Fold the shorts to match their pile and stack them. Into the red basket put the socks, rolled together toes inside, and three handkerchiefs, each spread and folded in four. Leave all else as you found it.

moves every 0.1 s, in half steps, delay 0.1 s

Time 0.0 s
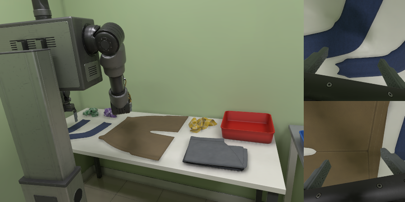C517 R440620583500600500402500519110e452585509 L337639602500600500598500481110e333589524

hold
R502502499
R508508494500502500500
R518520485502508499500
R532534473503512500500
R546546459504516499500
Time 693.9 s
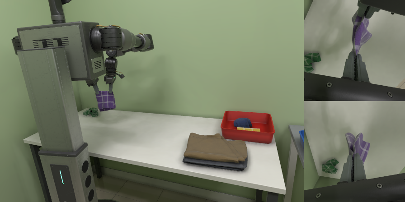C517 R411595616481597514500514401003e480512609 L389595615519597514500514401003e325502634

B486499577
L499498498 B485499581
B485499584
B485499586
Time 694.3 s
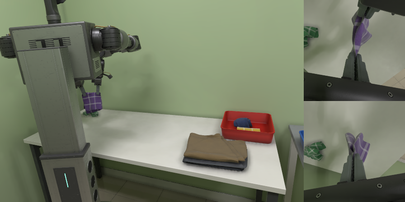C517 R387595614478597509523514404003e456512623 L365595608516597517522514404003e299502612

L499500498 B484499588
R500500500 B483499590
B484499590
B484499590
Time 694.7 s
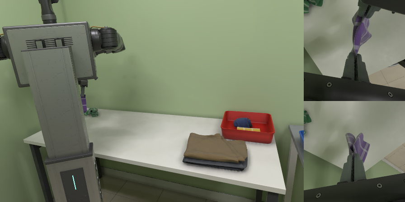C517 R361595605477597503546514412003e425512631 L341595594511597521546514412003e276502581

B484499589
B484499588
B484499587
B485499584
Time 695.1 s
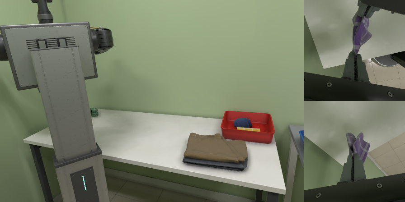C517 R338595590477597497567514427003e394512631 L322595575505597523567514427003e262502545

B485499582
B486499579
L501500502 B486499575
B487499570
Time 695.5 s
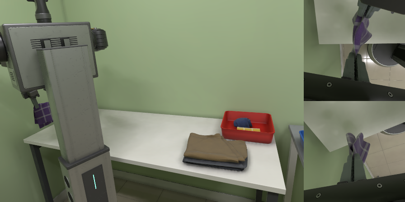C517 R321595572478597492582514444003e366512625 L309595553500597524582514444003e258502512

B488499565
B489499560
B490499554
R501500502 B491499548
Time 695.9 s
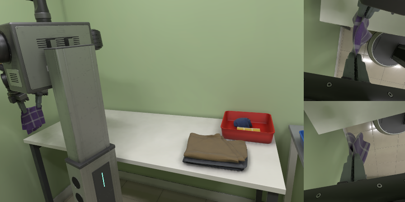C517 R312595557480597488590514459003e351512618 L303595536496597523590514458003e259502491

L501500502 B493499542
B494499536
B495499529
L500500503 B495499523
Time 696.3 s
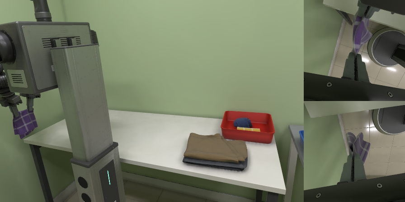C517 R307595544481597486594514470003e337512610 L300595523493597523594514470003e262502472

R501500502 B497499516
R503500503 B498499508
B498499503
R500500503 L500500503 B494499500
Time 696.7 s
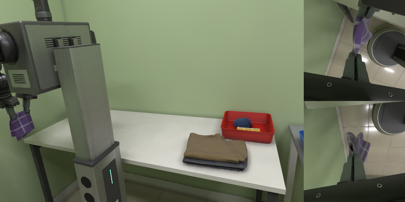C517 R306595539482597485596514475003e333512606 L300595517492597522596514475003e265502464

B486500500
B477500499
B469500498
B462500498
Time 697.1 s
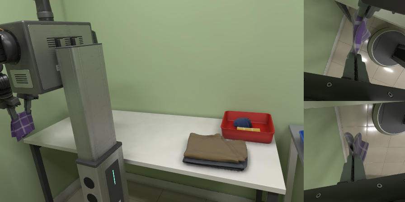C517 R311595536483597484596513476003e340512603 L305595514492597522596513475003e273502460

B455500498
B448500499
B443500499
B437500500
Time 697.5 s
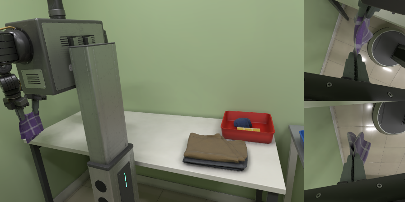C517 R329595528482597485596514476003e359512594 L323595506492597522596514475003e291502452

B433500500
B430500501
L504498499 B428500501
B426500501
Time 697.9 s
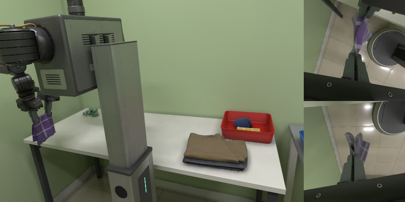C517 R351595518482597485596514476003e378512585 L346595496492597522596514475003e311502443

B424500501
B426500501
B427500501
B430500501
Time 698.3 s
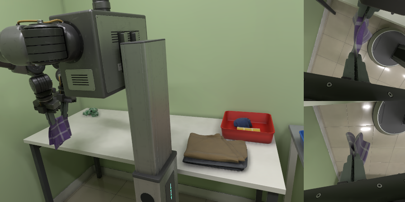C517 R379595505482597485596514476003e406512572 L374595483492597522596514476003e339502430

B431500501
B436500501
B443500501
B447500501
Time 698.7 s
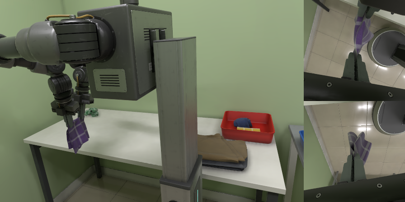C517 R408594491482597485596514476003e436512558 L403594470491597522596514476003e370502415

B454500501
B460500501
B468500501
B476500500
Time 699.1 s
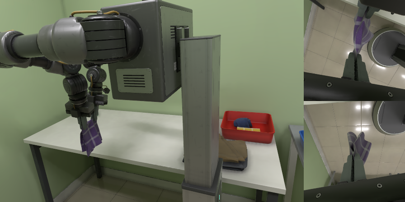C517 R423594484482597485596514476003e449512552 L418594462491597522596514476003e383502410

B485500500
B492500500
B498500498
B500500491
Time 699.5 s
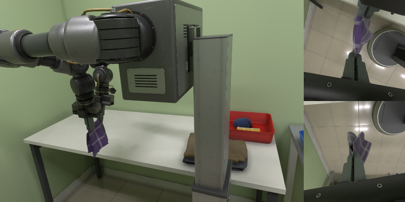C517 R430594482482597485596514476003e456512549 L425594460491597522596514476003e390502407

B501500480
B501500469
R505498503 B500500460
B500500451
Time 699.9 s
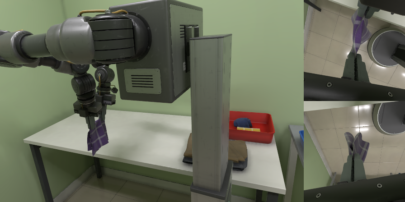C517 R433595488481597486594514470003e466512554 L426595466493597523594514470003e388502418

R503500503500502500500 L503500503 B500500443
B500500435
B500500430
B500500425
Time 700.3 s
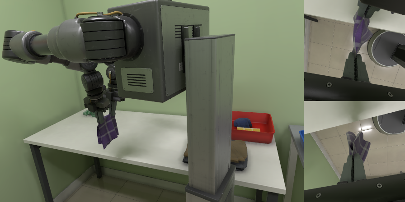C517 R445595502479597489588514454003e489512563 L434595482497597523588514454003e389502442

B500500420
B500500418
B500500416
B500500416
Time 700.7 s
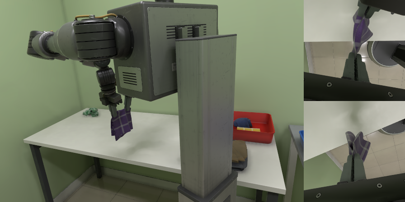C517 R461595516477597494576514437003e513512566 L447595499502597524577514437003e393502465

L500498500500502500500 B500500416
R502498499 B500500417
B499500419
L502500499 B499500424
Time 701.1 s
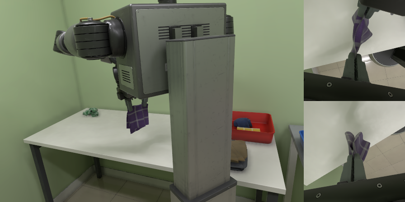C517 R487595529477597500557514419003e555512563 L469595516508597522556514419003e410502502

B500500429
R499500498 B500500436
B500500444
B500500451
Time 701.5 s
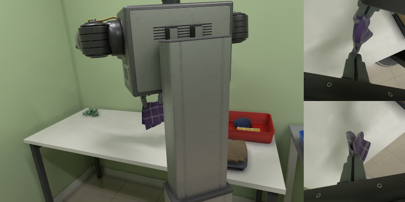C517 R506594534477597504541514410003e574512556 L485595524512597520541514410003e422502518

B500500459
L497500500 B500500468
R499498498 L497500500500498500500 B500500478
R496500498 B500500489
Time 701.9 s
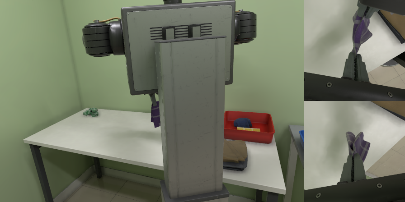C517 R520595535478597507529514405003e591512548 L498595528514597518529514405003e435502531

R494500500 L496500498 B500500494
B502500490
B504500479
B506500466
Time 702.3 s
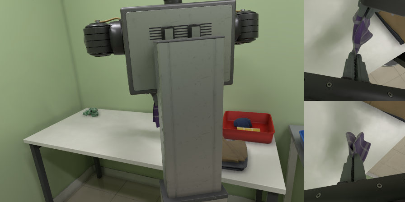C517 R521595535478597508527514405003e593512547 L500595529515597518528514405003e437502532

R507500502 L507500502 B508499456
B510499446
B511499438
R500500500 B512499430
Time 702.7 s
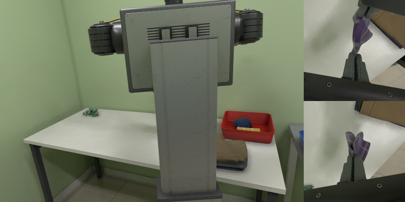C517 R535595538479597510515514402003e607512540 L512595534517597516516514402003e450502545

B513499425
R502500499 B514499421
L503500500 B514499418
B514498417
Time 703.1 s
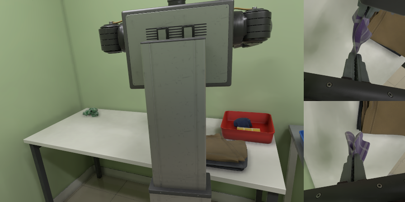C517 R560595538482597515491514401003e634512520 L538595539520597512492514401003e484502567

B514498419
R500498497 L500498497500502500500 B514499422
B513499428
B511499433
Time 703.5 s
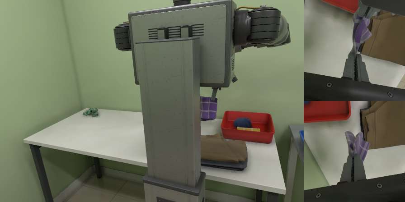C517 R582595532485597518471514405003e648512504 L560595539522597507472514405003e509502576

B510499441
R497500500 L497500500 B509499449
B507499460
B505499471
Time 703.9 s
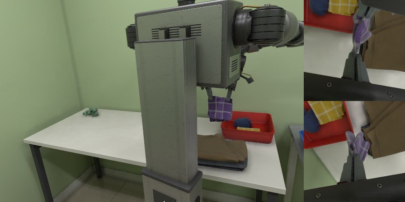C517 R601595524489597521454514412003e661512482 L581595534523597503454514412003e539502581

L496498501 B503499482
R496498501 L496498501500498500500
L496498501
hold
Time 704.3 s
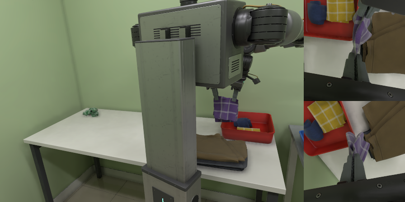C517 R604595522490597521450514414003e662512478 L585595533523597502450513414003e543502581

hold
hold
B500500500
hold
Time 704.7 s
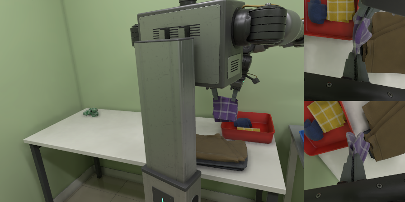C517 R604595522490597521450514414003e662512478 L585595533523597502451513414003e543502581

hold
R502500499 L503500497
R522498489499498498500 L521498488500498500500
R544498478497496497500 L542498475500496503500
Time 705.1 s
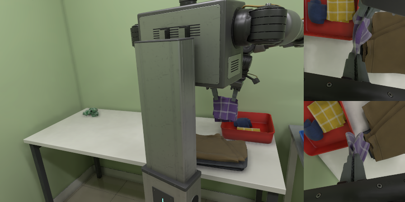C517 R604594522490597521450514414003e662512478 L585595533523597502451513414003e543502581

R561496470496496498500 L557496468500494503500
R564498467495496497500 L561496464500494503500
R564496470496496495500 L560496465500494503500
R558496472496494495500 L555496467500496503500
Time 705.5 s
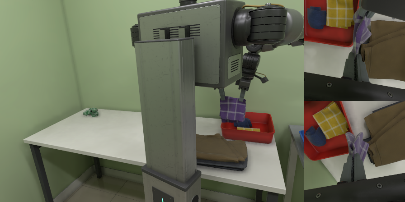C517 R616594516492598518453512412003e669510468 L596594527521598503454512412003e554502572

R558496472496496495500 L555496469498496501500
R558498472495496497500 L555496469498494501500e541494455
R559498471495496497500 L557496468500494503500
R558496472496496495500 L554496468500494503500
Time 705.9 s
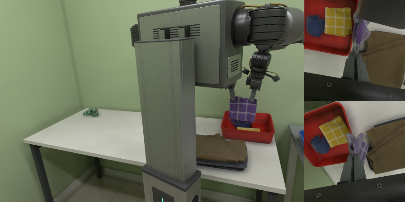C517 R626593511494599516456511411003e673509461 L606593521520598502456511411003e560502565

R539496481497496497500e512486474 L536496478
hold
hold
R495500504 L497500505
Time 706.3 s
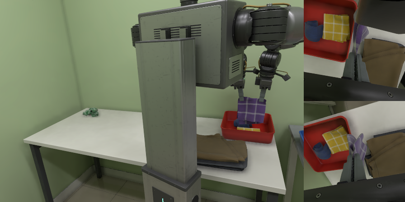C517 R634593507495599514459510410003e676507455 L613593517518598503459510410003e566501559

hold
hold
hold
hold
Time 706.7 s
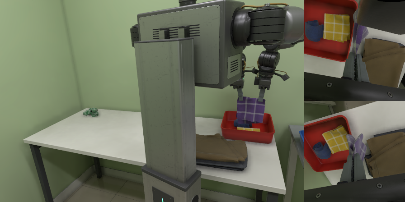C517 R634593508495599513459510410003e676507456 L613593517518598503459510410003e566502559

R500500500
hold
hold
hold
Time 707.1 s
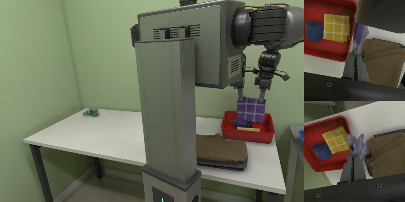C517 R634593508495599514459510410003e676507455 L613593517518598503459510410003e566502559

hold
hold
R499508498 L498508501
R499522498e500520500 L498522501e502522499
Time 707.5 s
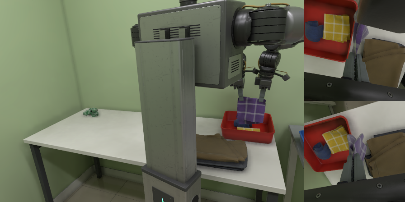C517 R634593507495599514459510410003e676507455 L613593517518598503459510410003e566502559

R500540500e500538500 L497540500e502540499
R500554500e500552500 L499554498e502554499
R501556502e500554500 L500556500e502554499
R502552499e500552500 L501552502e502552499
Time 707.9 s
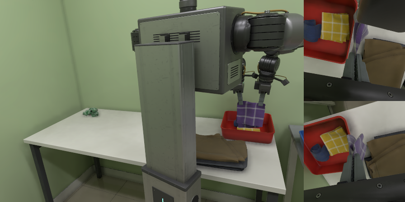C517 R634602507495599514459510410003e676516455 L613602517518598503459510410003e566511559

R500550500e502550499 L500550500e502552499
R499546498e502550496 L499546498e501550502
R500546500e502548499 L497546500e500546500
R500544500e502544499 L498544501e500544500
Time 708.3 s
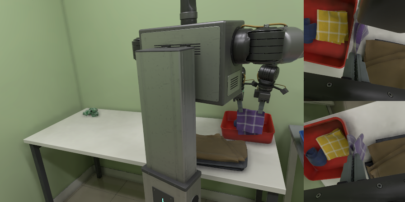C517 R634611507495599514459510410003e676524455 L613611517518598503459510410003e566519559

R500538500e502540499 L500538500e501540502
R500524500 L500524500
hold
hold
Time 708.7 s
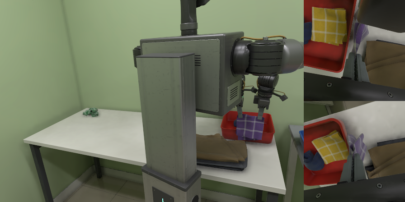C517 R634618507495599514459510410003e676532455 L613618517518598503459510410003e566526559

hold
hold
R500500500
hold
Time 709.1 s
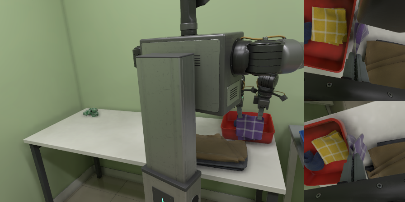C517 R634618507495599514459510410003e676532455 L613618517518598503459510410003e566526559

hold
hold
hold
R507504518502500499500 L507504518502500499500
